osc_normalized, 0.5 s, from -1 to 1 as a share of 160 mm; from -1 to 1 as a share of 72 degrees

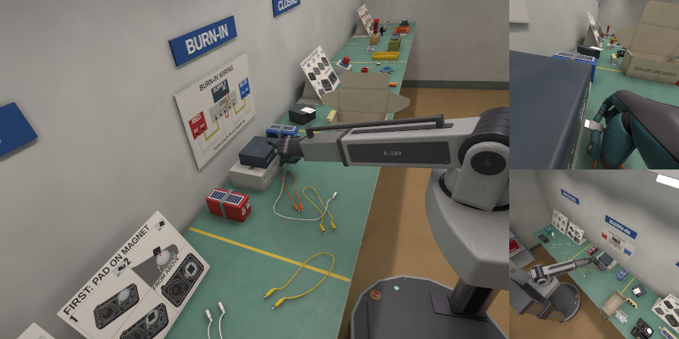R 624 -408 38, 44 -17 -88, -42 -91 -3, 0, tips 13 36 104, 19 59 104, 7 32 70, -8 29 64, -17 31 56. Base. Camera 374 633 785, 29 -76 -58, -96 -25 -15

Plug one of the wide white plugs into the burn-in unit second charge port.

[-0.145, 0.034, 0.005, 0.000, 0.000, 0.000, 0.99, -0.006, -0.042, 0.034, -0.006, 0.038, 0.037, 0.000, 0.000, 0.000, 0.000, 0.000, 0.000, -0.003, -0.001, -0.006, 0.000, 0.000, 0.000]
